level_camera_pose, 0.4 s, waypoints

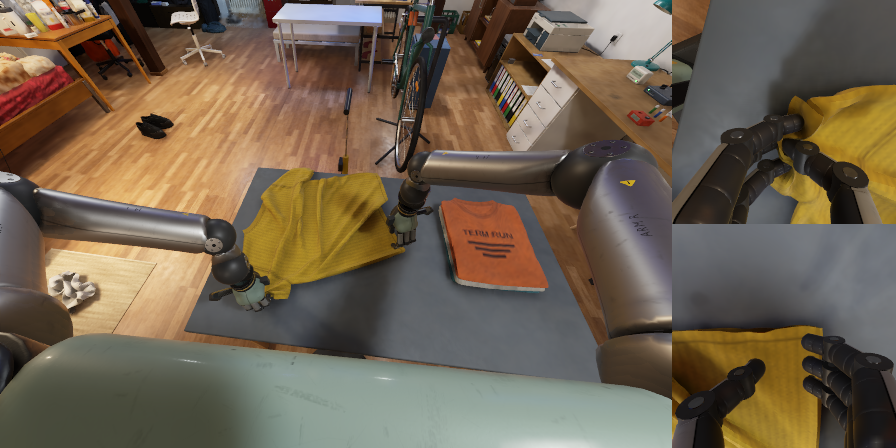R 210 682 424, 0 100 0, 34 0 -94, 34, tips 0 -27 145, 23 25 146, 0 25 147, -23 25 146. L -230 702 212, 0 100 0, -28 0 96, 0, tips 0 7 143, 23 8 143, 0 -11 148, -23 3 144. Base. Head 5 55. Camera 736, 0 82 57, 100 0 0
R553671356500600500534500406034t500500500i500500500m500500500r500500500 L442676303500600500472500596000t500500500i500500500m500500500r500500500 B500500500 E500500

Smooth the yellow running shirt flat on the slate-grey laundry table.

R551676353500600499534499406034 Lt500487493i500501500m500513495r500502499 B501500500 E500499
